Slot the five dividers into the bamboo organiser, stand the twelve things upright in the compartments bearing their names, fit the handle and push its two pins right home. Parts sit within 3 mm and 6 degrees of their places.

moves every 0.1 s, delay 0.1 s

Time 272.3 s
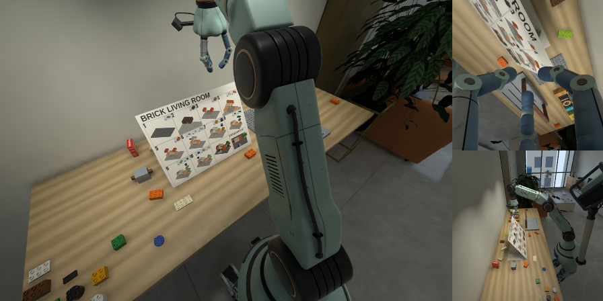C549 R491556389504600508541491591033t500476646i521512647m479512646e521529312 E464549

B500519501
B500516501
B500513500
B500511500
B500509500
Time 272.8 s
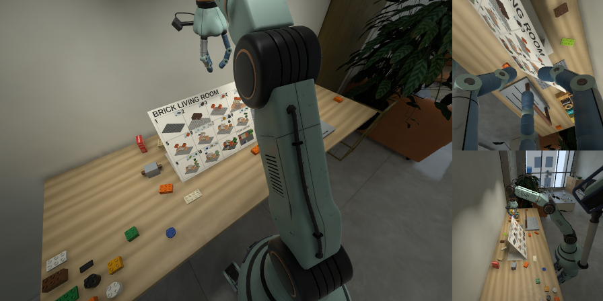C549 R491556389504600508541491591033t500476646i521512647m479512646e520529311 E464549

B500506500
hold
hold
R499501501t500498500i502501500m498501500
R488503498500497500500t500493500i507504500m494504500
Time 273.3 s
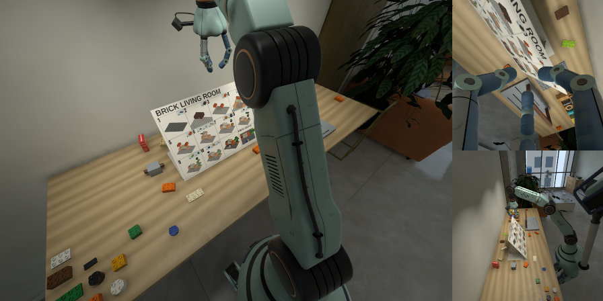C549 R490556389504600508541491591033t500475646i521512647m479512646e519529311 E464549

R474505495501494500500
R461509494502491499500
R453513493502488499500
R450516492502487500500
R449518492502487500500
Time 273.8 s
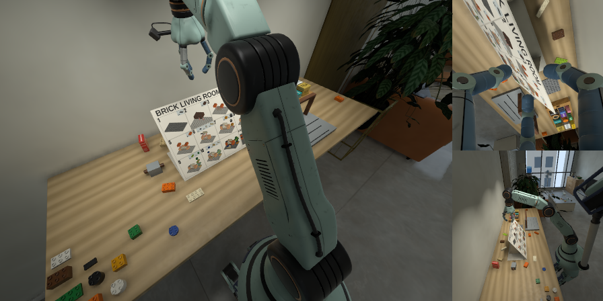C549 R472561386503599511526489596047t500469646i528516647m473516646e513531310 E464549

R450520492502487500500
R451523492502487500500
R453524493503487501500
R454526493503487501500
R455529493502487501500
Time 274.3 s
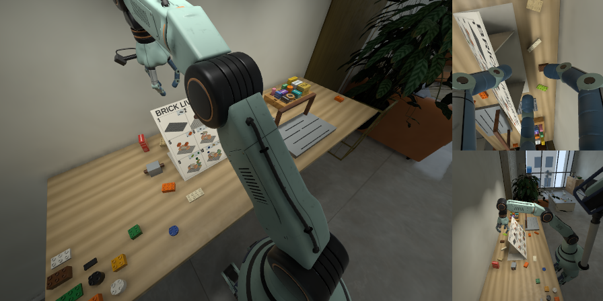C549 R444573382501599516502484599048t500469646i528516647m473516646e500537310 E464549

R456531493502487501500
R457533493502487501500
R458535493502488501500
R460537494502488501500
R464538495503487501500
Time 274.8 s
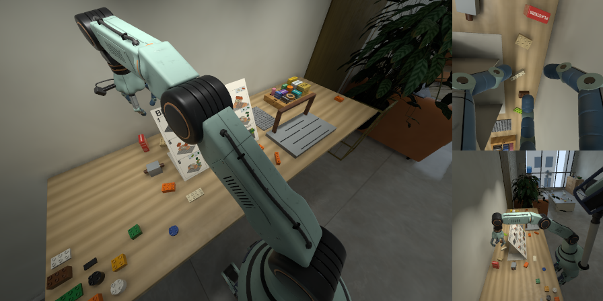C549 R421591378496598519478481596048t500469646i528516647m473516646e488546310 E464549

R468543495503487501500
R472546496502488502500
R480548497
R487548498500498501500
R493538499
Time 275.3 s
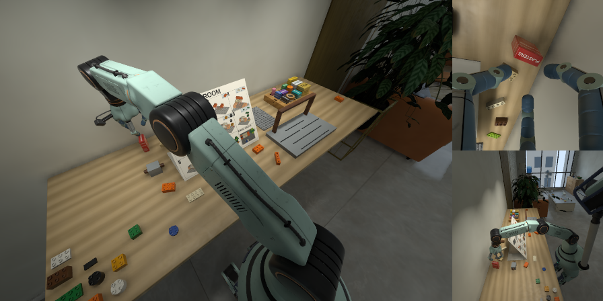C549 R406616375491597521462477590048t500469646i528516647m473516646e481554310 E464549

R497528500
R500513500
hold
R500500500
hold
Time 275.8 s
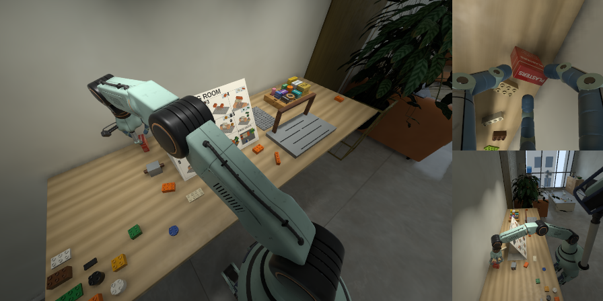C549 R404626375491597521461477589048t500469646i528516647m473516646e479557310 E464549

hold
hold
R501507501
R501515502
R501517502
R500514501
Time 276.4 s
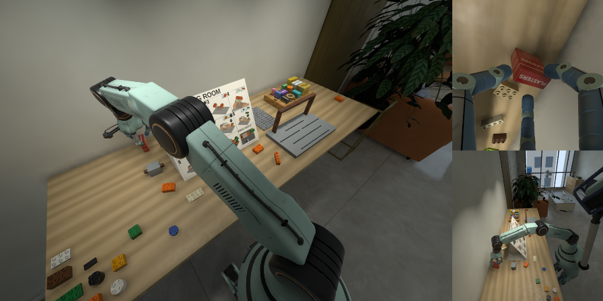C549 R404629376491597521461477589048t500469646i528516647m473516646e479557311 E464549

R500509500
hold
hold
Rt500504500i495498500m503498500
hold
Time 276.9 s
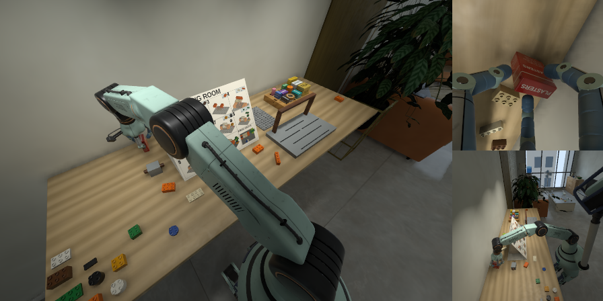C549 R404633376491597521461477589047t500469646i528516647m473516646e479558311 E464549

Rt500504500i496498500m503498500
Rt500504501i496497500m503498501
Rt500504501i496497500m503498501
Rt500504500i496497500m504498500
Rt500506500i495497500m505497500
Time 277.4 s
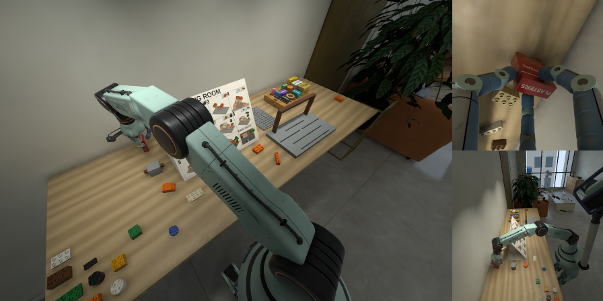C549 R404633376491597521461477589034t500475647i521512647m477513647e479558311 E464549

Rt500506500i495498500m505497500
Rt500506500i495497500m505497500
Rt500502499i497498499m503498499
Rt500504497i493496496m507496496
Rt500507496i489494494m511494494
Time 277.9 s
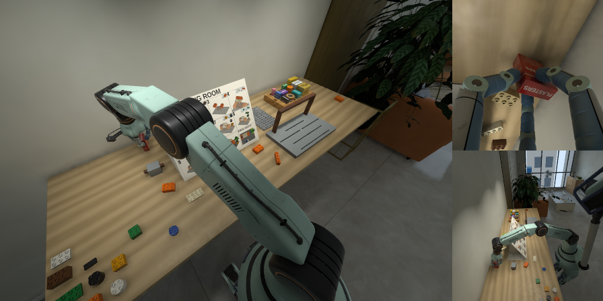C549 R404633376491597521461477589025t500481647i518510647m481511647e479558311 E464549

Rt500508496i488494494m512494494
Rm511495495
hold
Rm511496495
hold
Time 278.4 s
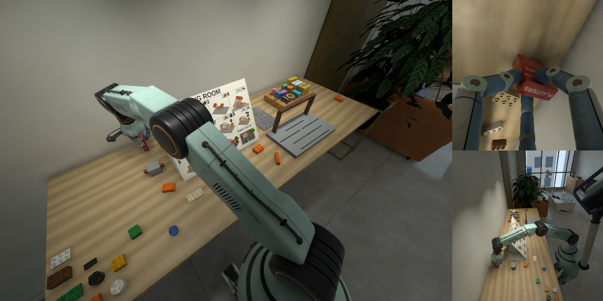C549 R404633376491597521461477589023t500482646i517509646m482510646e479558311 E464549

R500499500
R500492500
R500484500
R500478499
R501474497
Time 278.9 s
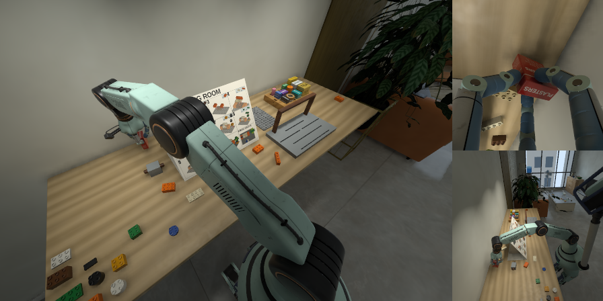C549 R404628376490597521461477589023t500482646i517509646m482510646e479558311 E464549

R506473488i488496494
R511475477
R517482464
R522490455
R526494452
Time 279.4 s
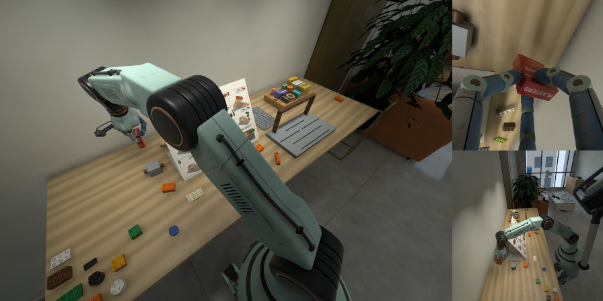C549 R410617363490597521461477589023t500482646i517509646m482510646e486544303 E464549

R528496453
R529497454t500506498m512497495
R531498455
R532498455
R534499455
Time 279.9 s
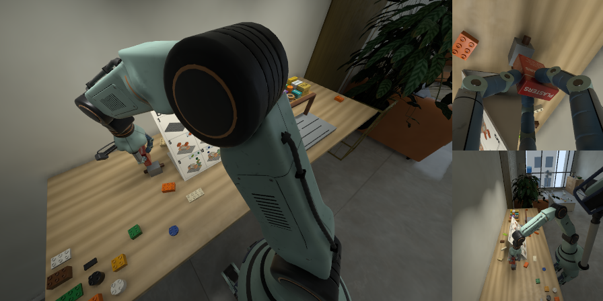C549 R426615338490597521461476589023t500482646i517509646m482511646e502524287 E464549

R537500459
R540501463
R544503469
R548505476
R551506483
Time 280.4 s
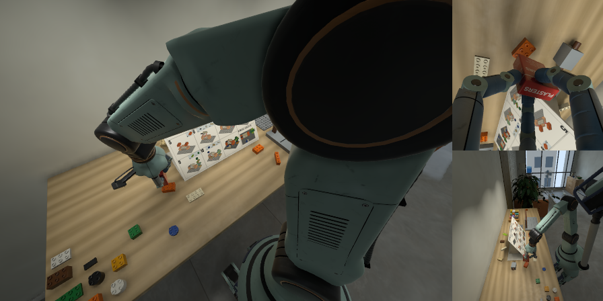C549 R448616317490597521461476589023t500482646i517509646m482511646e522513275 E464549

R553507489
R553508494t500505498i487496495
R550508496
R539506497
R527504498
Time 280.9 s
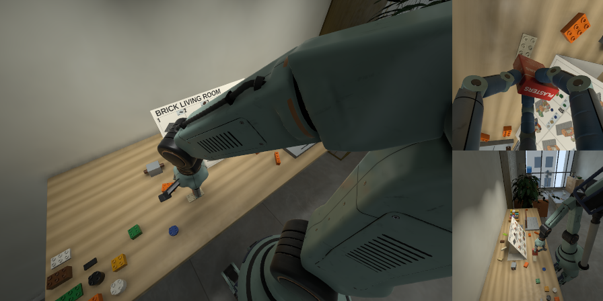C549 R476620312490597521461477589023t500482646i517510646m482511646e543509264 E464549

R513502499
R503501500500500499500
hold
R500500500500500499500i486496494m512496495
hold
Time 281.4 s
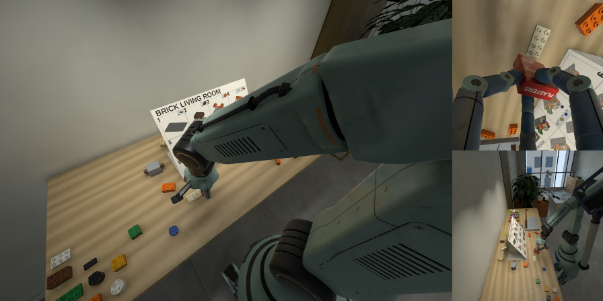C549 R482621312491597521461477589023t500482646i517510646m482511646e547509260 E464549

hold
B500498500
B500494500
B500488500
B500483500
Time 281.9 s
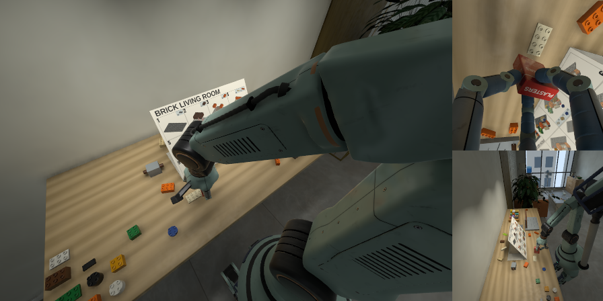C549 R482621312491597521461477589023t500482646i517510646m482511646e547509261 E464549

B501479500
B501476501
B500472501
B500469500
B501467500
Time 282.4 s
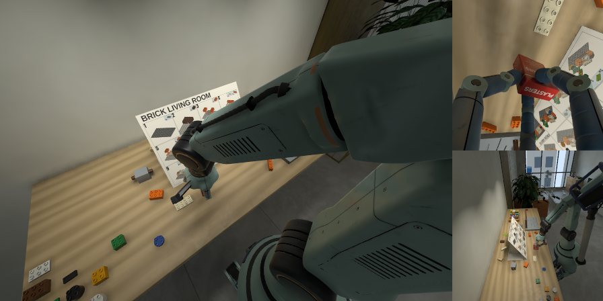C549 R482621312491597521461477589023t500482646i517510646m482511646e546509260 E464549

B501465501
R499500501 B501464501
Rt500504499 B500463500
B500464500
B501464500
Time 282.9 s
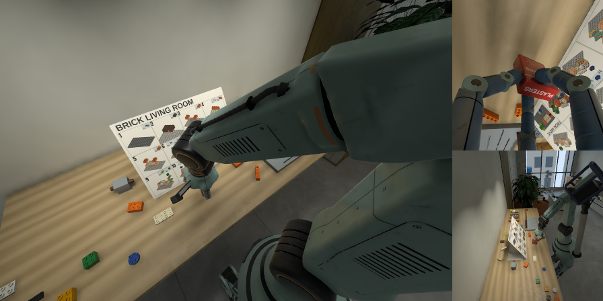C549 R482621312491597521461477589023t500482646i517510646m482511646e545509259 E464549

B501466501
B501468501
Ri486497494 B500470500
B500473500
Rm512497495 B500477500
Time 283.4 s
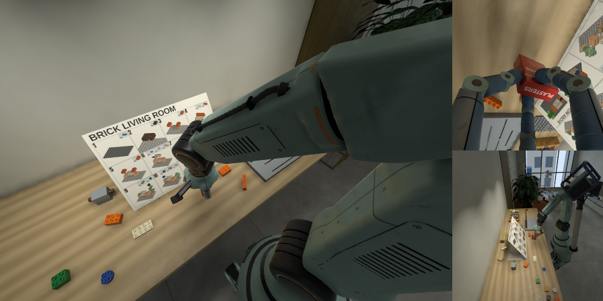C549 R482621312491597521461477589023t500482646i517510646m482511646e546509260 E464549

B501481500
B501485500
B500490501
B500495501
hold
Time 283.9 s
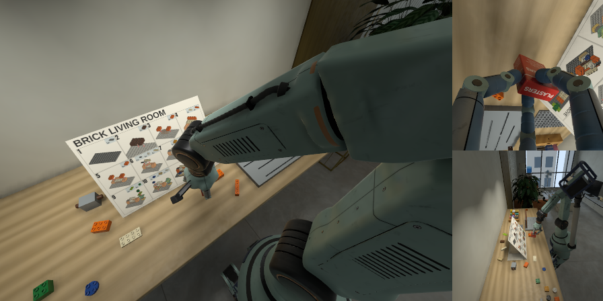C549 R481621312491597521461477589023t500482646i517510646m482511646e547509260 E464549

Rt500503498m513497495
hold
hold
hold
hold
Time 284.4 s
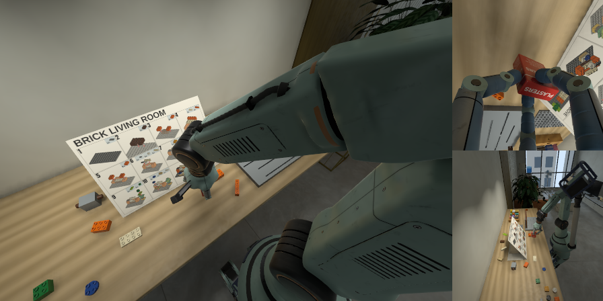C549 R482621312491597521461477589023t500482646i517510646m482511646e547509261 E464549

hold
R508494506500503500500
R518488512500506500500
R528482518500508500500
R533477523500510500500
R536475525500511500500
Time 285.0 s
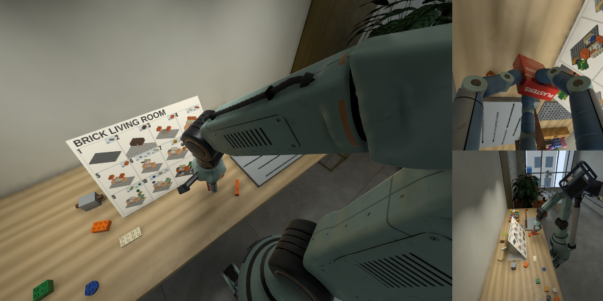C549 R489616317492597521468477592023t500482646i517510646m482511646e550510255 E464549

R537475527501512499500
R537476528501512499500
R537477529500513499500
R537479529500513499500
R537480532501513499500
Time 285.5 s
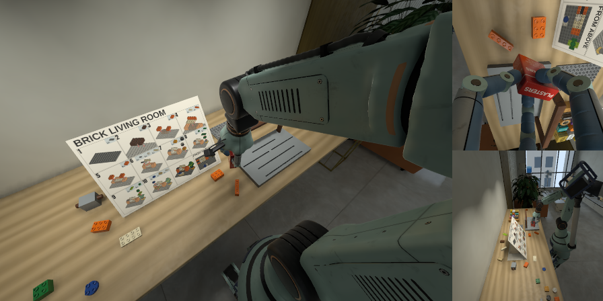C549 R509603332496597522489478597023t500482646i517510646m482511646e547510245 E464549

R536482533501512499500
R528487526500509499500
R514494513500505499500
hold
R500499500t500502499m513497494
